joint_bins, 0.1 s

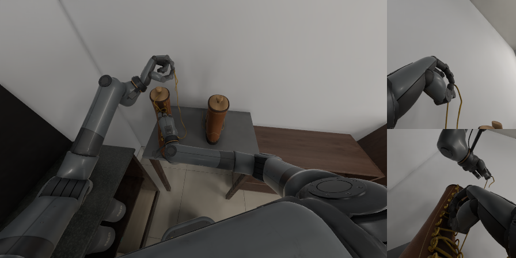R joints 30 27 -60 102 112 67 -85, 626 2 159, 94 0 -34, 34 1 94, 0, tips 16 40 107, 24 50 109, 6 45 63, -14 43 56. L joints 43 22 -19 87 127 -37 -37, 632 -85 395, -5 -98 -18, -52 18 -84, 0, tips 16 -38 109, 24 -50 108, 6 -44 65, -13 -42 58. Torso joints 633. Base. Camera 124 -21 629, 62 -17 -76, -27 -96 0

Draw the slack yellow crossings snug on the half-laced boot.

128 131 128 130 129 123 133 1 128 128 128 128 128 128 128 128 128 128 128 128 128 128 128 128 128 128 128 0 128 128 128 128 128 128 128 128 128 128 128 128 128 128 128 128
